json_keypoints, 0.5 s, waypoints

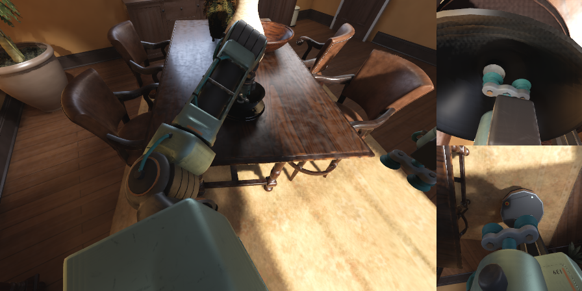R 456 52 1236, 0 0 -100, 0 -100 0, 40. L 538 640 969, -1 0 -100, 0 -100 0, 40. Camera 87 68 1511, 30 55 -78, 88 -48 0
{"right": {"points": [456.3, 52.0, 1355.8, 456.1, 82.0, 1235.8, 456.1, 22.0, 1235.8]}, "left": {"points": [539.4, 640.9, 1089.4, 538.5, 610.3, 969.5, 538.5, 670.3, 969.3]}}

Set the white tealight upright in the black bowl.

{"right": {"points": [455.9, 51.1, 1356.0, 455.8, 81.1, 1236.0, 455.8, 21.1, 1236.0]}, "left": {"points": [500.4, 605.2, 1219.3, 499.3, 574.7, 1099.4, 499.3, 634.7, 1099.2]}}
